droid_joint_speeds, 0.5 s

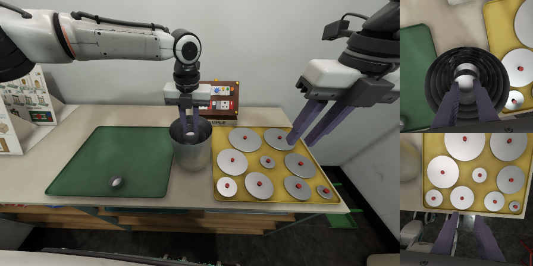R joints 123 50 -97 113 -64 98 -117, 380 -210 268, 0 0 -100, 0 -100 0, 32. L joints 112 19 -109 86 112 -81 61, 490 75 166, 0 0 -100, 0 -100 0, 27. Torso joints 355. Base. Head 6 46. Camera 150 8 505, 69 7 -72, 10 -100 0

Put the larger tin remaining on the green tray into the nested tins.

[0.00, 0.00, 0.00, 0.00, 0.00, 0.00, 0.00, 0.75, -0.28, -0.03, -0.15, 0.03, -0.23, 0.29, 0.07, 0.78, 0.000, 0.000, 0.000, 0.000, 0.00, 0.00]
